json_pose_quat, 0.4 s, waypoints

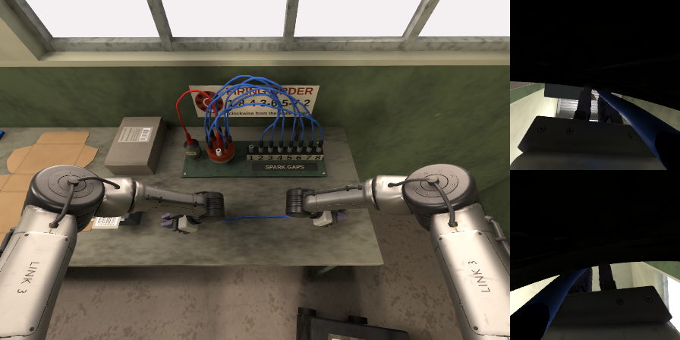R 486 -279 29, 0 -88 -48, 100 0 1, 14. L 460 275 30, -7 87 -49, -100 -9 -1, 14. Base. Head 0 58. Camera 229 0 708, 53 0 -85, 0 -100 0
{"right": {"position": [0.486, -0.279, 0.029], "rotation": [0.361, 0.609, 0.609, -0.357], "gripper": 0.014}, "left": {"position": [0.460, 0.275, 0.030], "rotation": [0.344, -0.637, 0.582, 0.370], "gripper": 0.014}, "base": [0.000, 0.000, 0.000], "head": [-0.001, 1.011]}

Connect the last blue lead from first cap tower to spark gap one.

{"right": {"position": [0.503, -0.268, 0.068], "rotation": [0.372, 0.694, 0.587, -0.188], "gripper": 0.000}, "left": {"position": [0.469, 0.276, 0.079], "rotation": [0.329, -0.718, 0.567, 0.234], "gripper": 0.000}}
